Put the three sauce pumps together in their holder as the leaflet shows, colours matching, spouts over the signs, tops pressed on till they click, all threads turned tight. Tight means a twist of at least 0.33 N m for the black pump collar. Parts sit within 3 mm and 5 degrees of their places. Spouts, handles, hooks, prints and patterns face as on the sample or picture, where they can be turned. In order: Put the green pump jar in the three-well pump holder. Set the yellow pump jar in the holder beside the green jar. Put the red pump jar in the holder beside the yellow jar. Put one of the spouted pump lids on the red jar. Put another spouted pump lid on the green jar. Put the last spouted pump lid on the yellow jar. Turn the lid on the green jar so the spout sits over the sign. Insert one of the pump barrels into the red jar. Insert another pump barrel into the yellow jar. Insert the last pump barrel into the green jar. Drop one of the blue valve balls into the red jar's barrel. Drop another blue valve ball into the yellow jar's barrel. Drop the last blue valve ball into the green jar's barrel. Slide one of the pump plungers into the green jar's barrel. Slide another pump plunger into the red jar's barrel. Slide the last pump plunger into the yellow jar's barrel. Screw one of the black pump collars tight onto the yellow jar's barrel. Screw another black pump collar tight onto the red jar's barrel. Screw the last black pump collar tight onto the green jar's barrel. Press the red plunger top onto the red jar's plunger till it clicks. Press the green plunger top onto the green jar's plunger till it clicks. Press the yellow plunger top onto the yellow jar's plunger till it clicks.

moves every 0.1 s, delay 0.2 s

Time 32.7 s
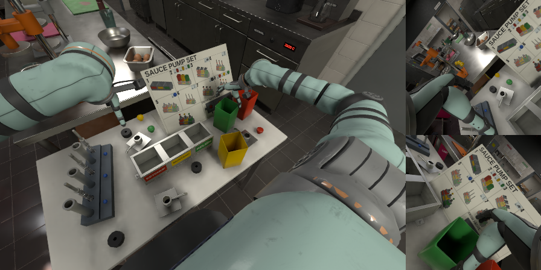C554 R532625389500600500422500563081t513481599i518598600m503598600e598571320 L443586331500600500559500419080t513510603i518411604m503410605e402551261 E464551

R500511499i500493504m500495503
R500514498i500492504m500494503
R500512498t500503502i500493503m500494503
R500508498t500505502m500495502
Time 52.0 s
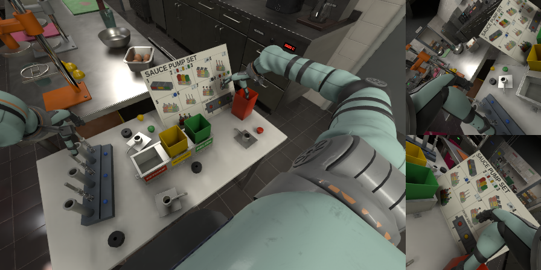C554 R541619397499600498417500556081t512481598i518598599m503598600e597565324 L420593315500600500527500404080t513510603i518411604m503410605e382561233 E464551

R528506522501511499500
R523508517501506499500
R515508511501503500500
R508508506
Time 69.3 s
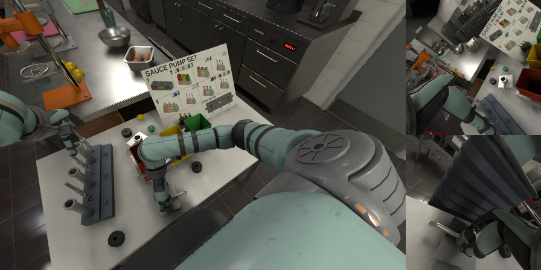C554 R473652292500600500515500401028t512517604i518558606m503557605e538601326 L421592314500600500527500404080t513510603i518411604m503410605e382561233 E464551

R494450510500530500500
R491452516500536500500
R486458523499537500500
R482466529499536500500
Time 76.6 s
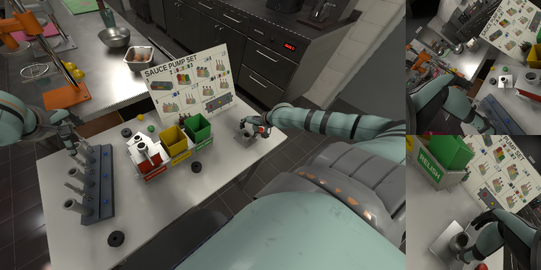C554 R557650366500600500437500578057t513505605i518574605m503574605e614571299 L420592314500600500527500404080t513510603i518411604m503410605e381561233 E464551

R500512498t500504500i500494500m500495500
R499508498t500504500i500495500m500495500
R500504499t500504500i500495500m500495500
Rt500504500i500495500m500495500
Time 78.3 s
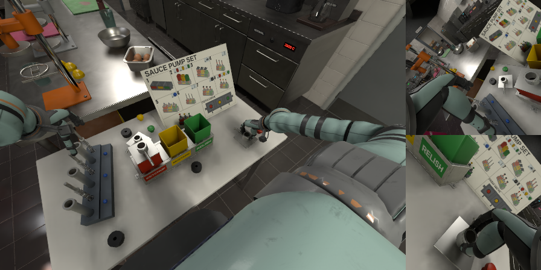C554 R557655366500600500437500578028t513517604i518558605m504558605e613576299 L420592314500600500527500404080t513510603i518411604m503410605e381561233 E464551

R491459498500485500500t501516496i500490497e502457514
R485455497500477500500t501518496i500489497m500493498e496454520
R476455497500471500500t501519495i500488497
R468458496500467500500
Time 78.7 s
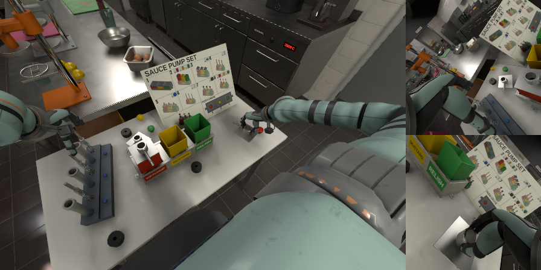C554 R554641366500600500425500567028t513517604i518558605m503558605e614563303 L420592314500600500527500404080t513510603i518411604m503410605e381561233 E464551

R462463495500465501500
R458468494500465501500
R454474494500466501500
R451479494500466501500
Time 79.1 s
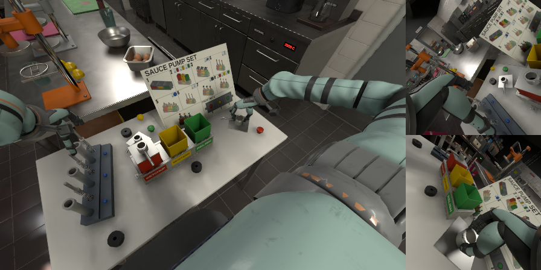C554 R540625364501600500403501523028t513518604i518558605m503558605e611557309 L420592314500600500527500404080t513510603i518411604m503410605e381561233 E464551

R449481494500465500500
R450484494500467500500
R454487494500472501500
R459490494500477501500
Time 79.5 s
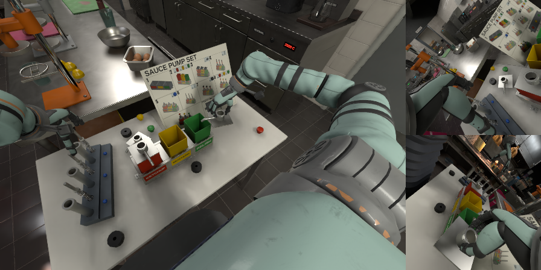C554 R519617362501600500404501471028t513518604i518558605m503558605e598567323 L420592314500600500527500404080t513510603i518411604m503410605e381561233 E464551

R467496494500485500500
R475501495500492500500
R484504497500496500500
R492506498
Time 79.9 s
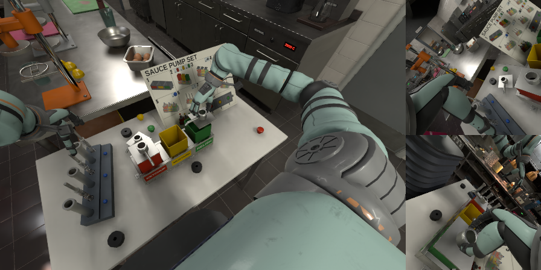C554 R502615360500600500418500443028t513518604i518558605m503558605e580573333 L421592314500600500527500404080t513510603i518411604m503410605e382561233 E464551

R498505498
R500502498
hold
hold
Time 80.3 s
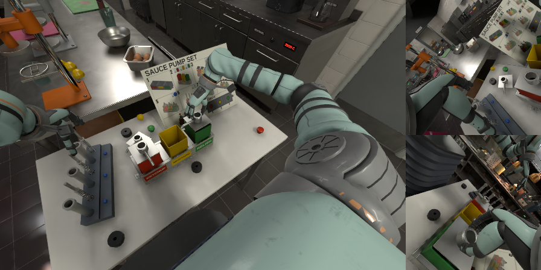C554 R499618360501600500419500441028t513518604i518558605m503558605e576576334 L421592314500600500527500404080t513510603i518411604m503410605e382561233 E464551

hold
R500498499500501501500
R501499500500502501500
R501499499500502501500
R501499499
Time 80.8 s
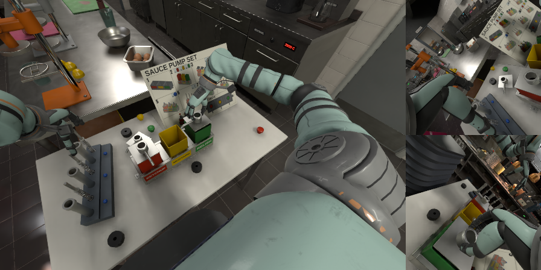C554 R499619360500600500419500442028t513518604i518558605m503558605e576576334 L421592314500600500527500404080t513510603i518411604m503410605e382561233 E464551

R500501499500501500500
R500502498
R500503498
R500503499
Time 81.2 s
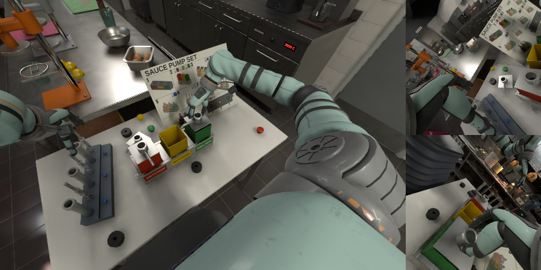C554 R499620360499600499417499444028t513518604i518558605m503558605e576577334 L421592314500600500527500404080t513510603i518411604m503410605e382561233 E464551

R500502499
R500501498
hold
hold
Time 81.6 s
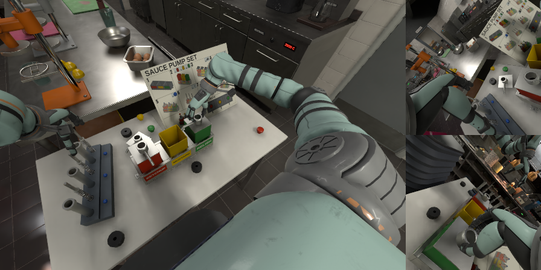C554 R499622360499600499417499444028t513518604i518558605m503558605e576578333 L421592314500600500527500404080t513510603i518411604m503410605e382561233 E464551

hold
Rt501514497i499491498m501494498 L500495499
Rt500505499i500497499m500498499 L500490499
R500498499t500499500i500501500m500501500 L500484499
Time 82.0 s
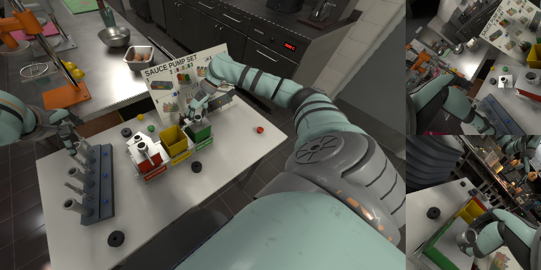C554 R499622360499600499417499444028t513518604i518558605m503558605e576578333 L421592314500600500527500404080t513510603i518411604m503410605e382561233 E464551

R500496499t500499500i500501500 L500479498
R500492498t500499500i500502500m500502500 L500481498
R499488498t500498500i500502500m500503500 L500486498
R493484499500502500500t500495500i500506500m500507500 L500491498
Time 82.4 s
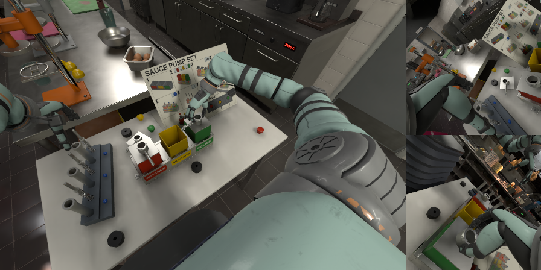C554 R499621360499600499417499444032t513515604i518560605m503559605e576578333 L421585314500600500527500404080t513510603i518411604m503410605e381557234 E464551

R486483499500504500500t500490500i500511500m500512500 L500494499
R475488498500511500500t500490500i499512500m500512500 L499497499
R463493498500519500500t500493500
R454499498500529500500
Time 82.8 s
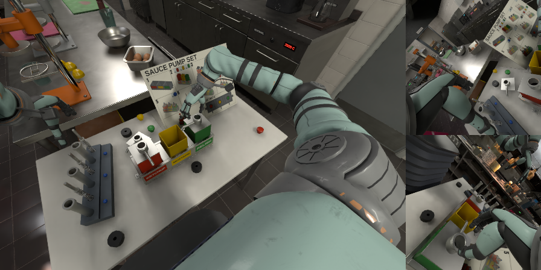C554 R495616360499600499414499449046t513509604i519568605m503568606e575575335 L421582314500600500527500404080t513510603i518411604m503410605e381554234 E464551

R448503498501536500500t500499500
R446505498501539500500
R445507498501540500500e462511503
R445507497501540501500e455515500
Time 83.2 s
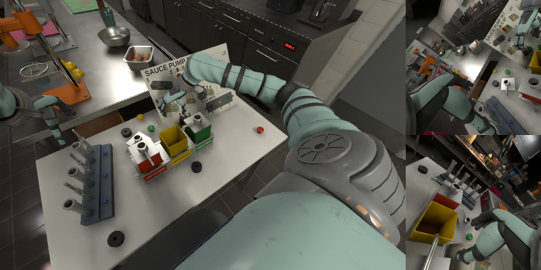C554 R474616360500600499400500492057t513504604i518574605m503574605e566577337 L421582314500600500527500404080t513510603i518411604m503410605e381554234 E464551

R445507497501541501500
R446511498501540500500
R449515498502539500500
R458521498502534500500
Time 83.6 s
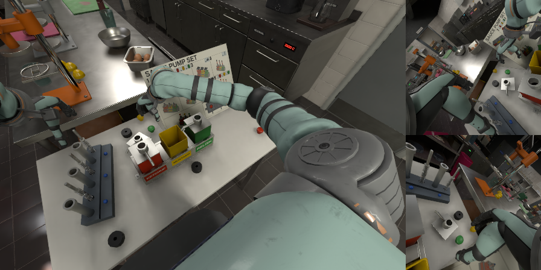C554 R450621360500600499414501551057t513504604i518574605m503574605e547582338 L421583314500600500527500404080t513510603i518411604m503410605e381554234 E464551

R467525498501528500500
R479531498501519501500
R489535498502511501500 L502498499
R496534499501505500500
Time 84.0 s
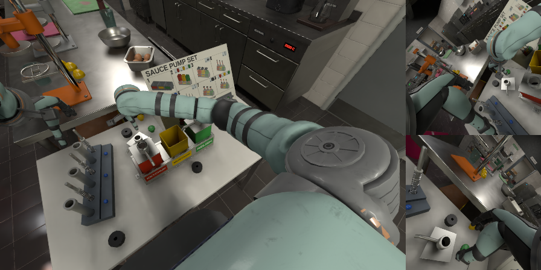C554 R433631360501600499447501585057t513504604i518574605m503574605e522587331 L421583314500600500527500404080t513510603i518411604m503410605e382554234 E464551

R500530499
R502523499
R502516499
R501509499
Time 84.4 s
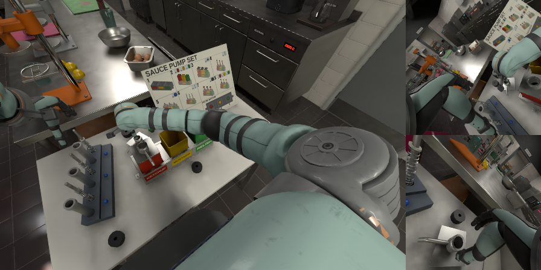C554 R431646360500600499453501588057t513504604i518574605m503574605e515592325 L421582314500600500527500404080t513510603i518411604m503410605e382554234 E464551

R501503499
hold
hold
R501499500
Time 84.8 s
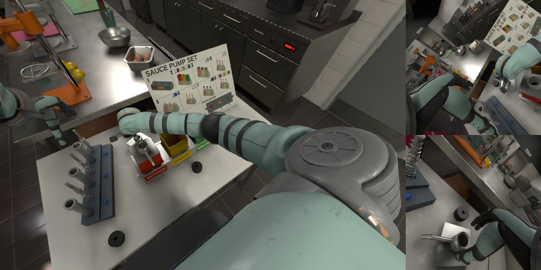C554 R431650360500600500452500588057t513504604i518574605m503574605e515593324 L421582314500600500527500404080t513510603i518411604m503410605e382554234 E464551

hold
R501498499
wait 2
R502498500
L502498500
R502499499
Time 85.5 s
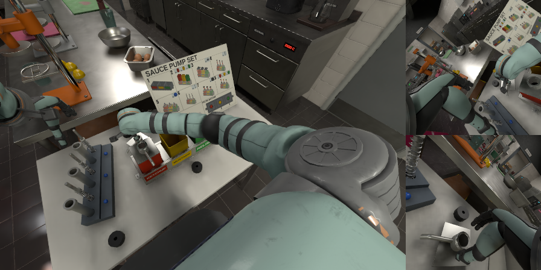C554 R431650360500600500452500588057t513504604i518574605m503574605e515593324 L421582314500600500527500404080t513510603i518411604m503410605e382554234 E464551

hold
hold
hold
R501503500t500505500i500495500m500495500
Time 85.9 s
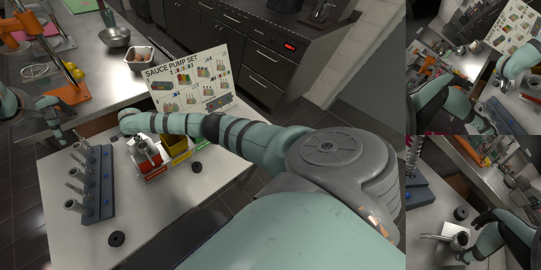C554 R431650360500600500452500588057t513504604i518574605m503574605e515593324 L421582314500600500527500404080t513510603i518411604m503410605e382554234 E464551

R501508500
R500510500t500505500i500495500m500495500
R500511500t500505500i500495500m500495500
R501508499t500505500i500495500m500495500
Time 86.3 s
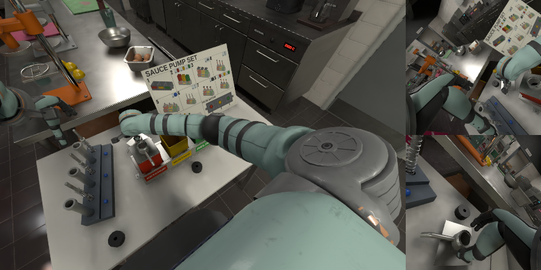C554 R431653360500600500452500588049t513508604i518570605m503570605e514594323 L421582314500600500527500404080t513510603i518411604m503410605e382554235 E464551

R501504499i500495500m500495500
Rt500504500i500495500m500494500
Rt500504500i500495500m500494500
Rt500504500i500495500m500494500
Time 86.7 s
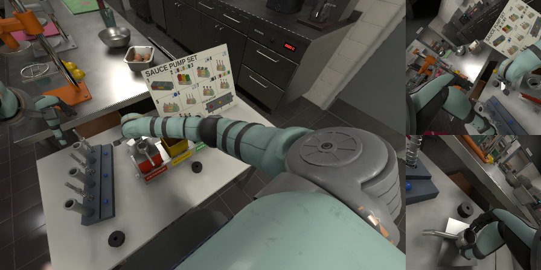C554 R431657360500600500452500588039t513513604i517564605m503565606e513594322 L421582314500600500527500404080t513510603i518411604m503410605e382554234 E464551

Rt500504500i500495500m500494500
Rt500499500i500497500m500494500
Rt500503499m500499499
Rt500511498i500494499m501498499
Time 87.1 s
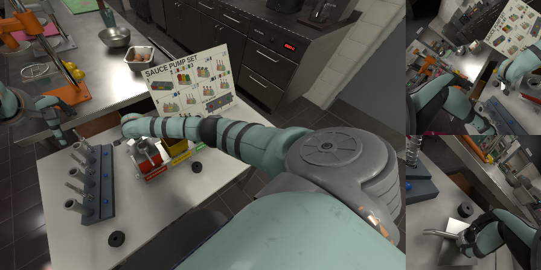C554 R431657360500600500452500588031t513515605i517559606m503558606e513594322 L421582314500600500527500404080t513510603i518411604m503410605e382554234 E464551

Rt501520496i500491497m501496498
Rt501521496i500489497m500494498
R501497499t501520495i499487496m500492497
R501493499
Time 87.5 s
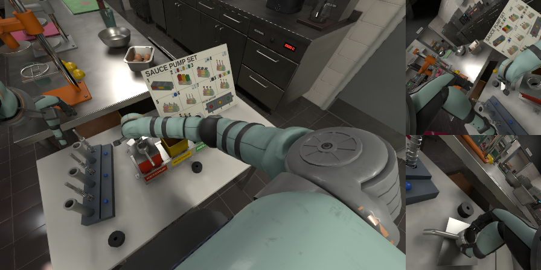C554 R431657360500600500452500588028t513517604i518558605m504558605e513594322 L421582314500600500527500404080t513510603i518411604m503410605e382554234 E464551

R501487499
R501477499t502519495e504493508
R501466499e506490511
R502455499500498500500e507488512
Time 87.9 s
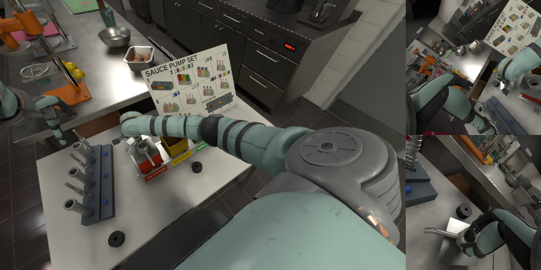C554 R431653360500600500453500588028t513517604i517559605m503557605e514594322 L421582314500600500527500404080t513510603i518411604m503410605e382554234 E464551

R503449499500495500500e509486514
R507447497500486500500e516484518
R512448495500478500500e524483521
R519453493500474500500e531483520
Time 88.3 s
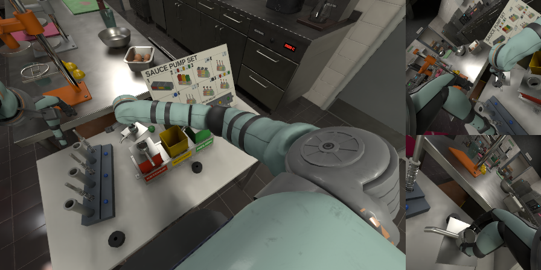C554 R432634360500600500447500585028t514517604i517559605m503557605e518590328 L421582314500600500527500404080t513510603i518411604m503410605e382554234 E464551

R527461490499472500500e536485518
R535470486499471500500
R541478484500470500500
R546486482500469500500t500519495m500494498
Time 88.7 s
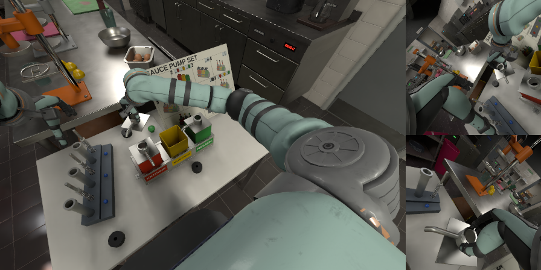C554 R441616356500600500418500557028t514517604i517559605m503557605e532583337 L421582314500600500527500404080t513510603i518411604m503410605e382554234 E464551

R549492481499468499500
R546497482499471499500
R541501484499475500500
R533506487499482500500
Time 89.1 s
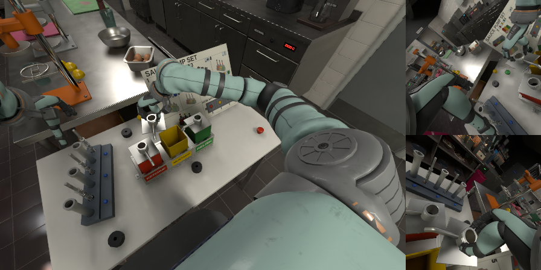C554 R461611349500600501401500514028t514517604i517559605m503557605e554579339 L421582314500600500527500404080t513510603i518411604m503410605e382554234 E464551

R525510490499489499500 L500499498
R516511493499494499500
R508510496
R502506498
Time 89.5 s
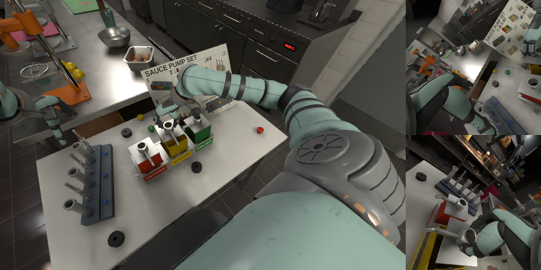C554 R474615344500600501400500491028t514517604i517559605m503557605e568578336 L421582314500600500527500404080t513510603i518411604m503410605e381554234 E464551

R500503499
Rt499519495i500487497
hold
hold
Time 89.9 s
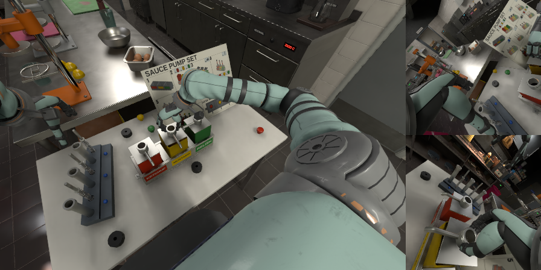C554 R476619343500600500401500490028t514517604i517559605m503557605e570580335 L421582314500600500527500404080t513510603i518411604m503410605e382554234 E464551

hold
hold
R499498498
hold
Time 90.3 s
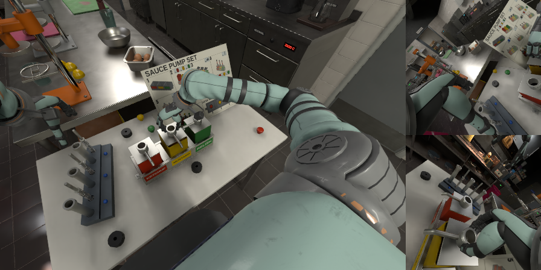C554 R476619344500600500401500490028t512518604i517558605m503557605e570580335 L421582314500600500527500404080t513510603i518411604m503410605e381554234 E464551

hold
hold
R501498499499498500500
R502499500497497500500
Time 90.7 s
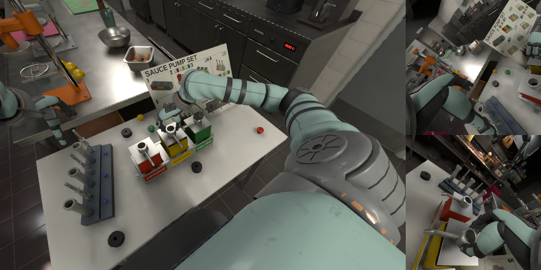C554 R475619343500600500401500490028t512518604i517558606m503557605e570580335 L421582314500600500527500404080t513510603i518411604m503410605e382554234 E464551

hold
R501499500499498499500
R501501499
R500503498t502519495i500487496m501493498
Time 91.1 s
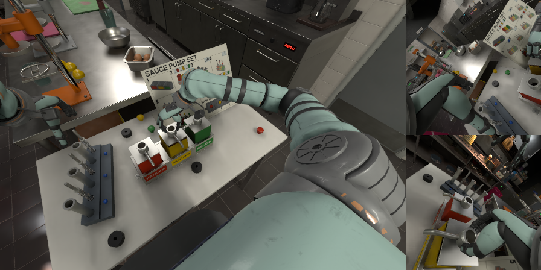C554 R476619344501600497401500487028t512518604i517558606m503557605e569580335 L421582314500600500527500404080t513510603i518411604m503410605e381554234 E464551

R500504499
R501504500
R501504500
hold
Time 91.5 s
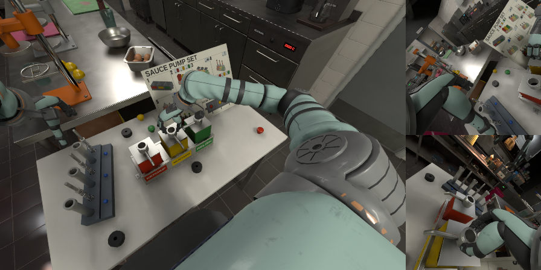C554 R476621344501600497401501485028t513518604i518559606m503558605e569581335 L421582314500600500527500404080t513510603i518411604m503410605e382554235 E464551

R501500499
hold
hold
hold
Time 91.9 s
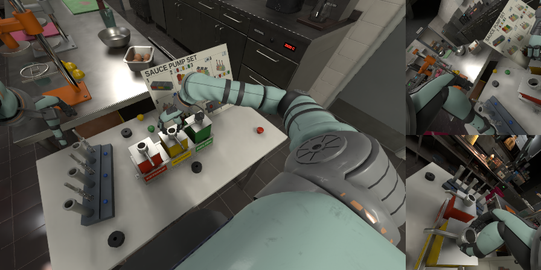C554 R476622344501600497401501485028t513518604i518559605m503558605e569582335 L421582314500600500527500404080t513510603i518411604m503410605e381554234 E464551

Rt501514497i499490498m500495499
Rt500505499i500497499m500498499
R500498499t500499500i500501500m500501500
R500497499t500499500i500501500
R501493499t500499500i500502500m500502500
R501488499500501500500t500498500i500502500m500503500
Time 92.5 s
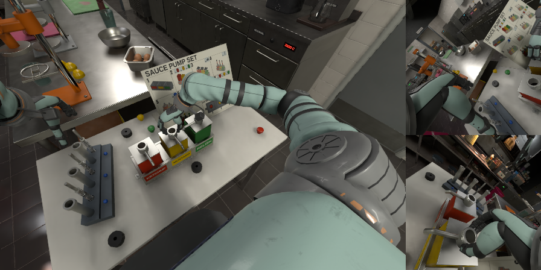C554 R476622344501600497401501485030t513516604i518559605m503558605e569582335 L421582314500600500527500404080t513510603i518411604m503410605e381554234 E464551

R503483501500505500500t500495500i500506500m500507500
R507479504501510500500t500490500i500510500m500512500
R514479509502520500500t500490500i500512500m500512500e517488498
R520482513503529500500t500493500i500508500
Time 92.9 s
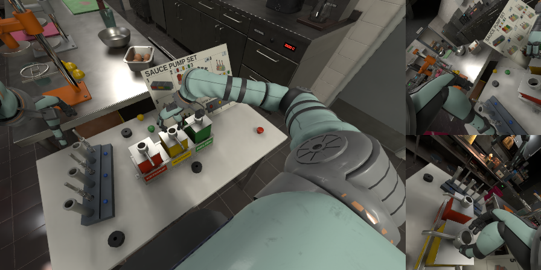C554 R477618344501600497401501489036t513514604i518563605m503562606e570579336 L421582314500600500527500404080t513510603i518411604m503410605e382554234 E464551

R525485517503535500500
R528489520503538500500
R528493520503538499500
R526497519503535498500
